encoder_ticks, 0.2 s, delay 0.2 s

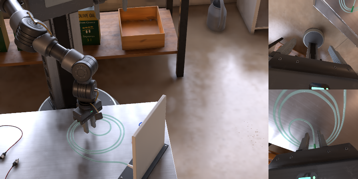R joints 90 4 -118 49 -68 19 118, 651 -150 33, -1 0 -100, 36 -93 0, 28. L joints 135 17 -101 125 -65 36 -158, 375 97 331, 0 0 -100, 0 -100 0, 110. Torso joints 717. Camera 1767 -518 1299, -65 33 -68, 47 88 -2
3073,2091,700,2604,1273,2259,3388,28,3587,2239,897,3472,1307,2462,254,110,717

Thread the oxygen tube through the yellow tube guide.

3047,2072,687,2556,1288,2265,3375,28,3587,2239,897,3472,1307,2462,254,110,717
